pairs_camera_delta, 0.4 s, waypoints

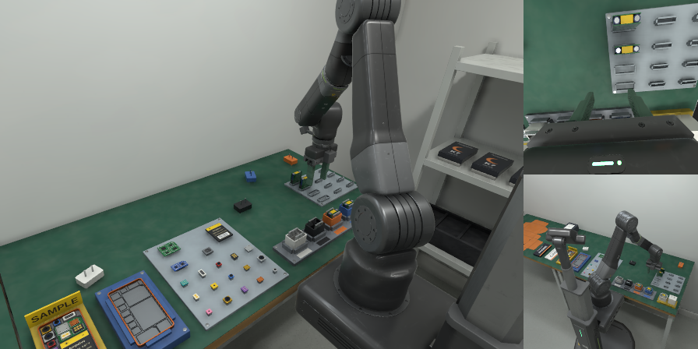R 183 14 1126, -7 88 48, 74 -28 61, 61. Base. Camera 643, 6 -87 -48

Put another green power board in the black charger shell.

position x=-20 y=-23 z=+71 rotation rx=+0.3 ry=+0.0 rz=+0.1 | base forward=+0 left=+0 turn_left=+0.0
